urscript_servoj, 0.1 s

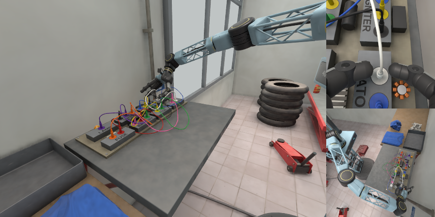R joints 53 90 61 43 -22 77 -15, 849 -327 62, 15 69 -71, 98 -21 0, 21, tips 0 -23 161, 30 114 166, 0 21 165, -30 112 167. Torso joints 631. Base. Camera 415 527 378, 39 -84 -39, -91 -40 -5
servoj([0.9273, 1.5751, 1.0698, 0.7573, -0.3894, 1.3480, -0.2584])
rq_move(220)
set_thumb([0.000, -0.023, 0.161])
set_index([0.030, 0.114, 0.166])
set_middle([0.000, 0.021, 0.165])
set_ring([-0.030, 0.112, 0.167])
set_torso([0.631])
set_base([0.000, 0.000, 0.0000])

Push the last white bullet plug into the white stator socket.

servoj([0.9280, 1.5748, 1.0717, 0.7577, -0.3865, 1.3502, -0.2602])
rq_move(147)
set_thumb([0.000, -0.043, 0.166])
set_index([0.030, 0.124, 0.158])
set_middle([0.000, 0.043, 0.170])
set_ring([-0.030, 0.125, 0.156])
